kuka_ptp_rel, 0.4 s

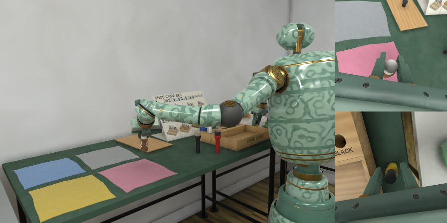R joints 83 54 -97 124 83 -89 99, 438 -216 59, 26 1 -97, 4 -100 0, 39. L joints -26 67 49 70 137 -85 -42, 394 663 165, 69 -32 -65, -42 -91 0, 23. Torso joints 301. Base. Camera -557 1256 466, 78 -60 -18, -61 -79 -3

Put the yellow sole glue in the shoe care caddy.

R: PTP_REL {A1 -1.36, A2 -0.74, A3 -0.18, A4 -1.68, A5 -1.71, A6 1.34, A7 -0.86}
L: PTP_REL {A1 0.04, A2 0.03, A3 -0.08, A4 -0.05, A5 0.01, A6 0.03, A7 -0.03}
L: GRIP(18.8)
